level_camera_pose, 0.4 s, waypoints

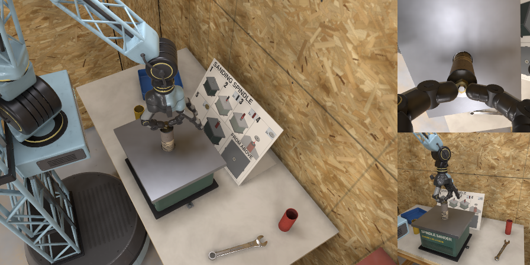R -82 863 646, 0 100 0, 96 0 27, 9, tips 0 -20 158, 30 98 175, 0 13 161, -30 102 173. Camera 1183, 2 81 58, 100 -2 0
R480716411500600500596500527009t500500500i500500500m500500500r500500500

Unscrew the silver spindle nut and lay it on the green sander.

R479716412500600500556500583000t500505497i500497502m500491495r500495502
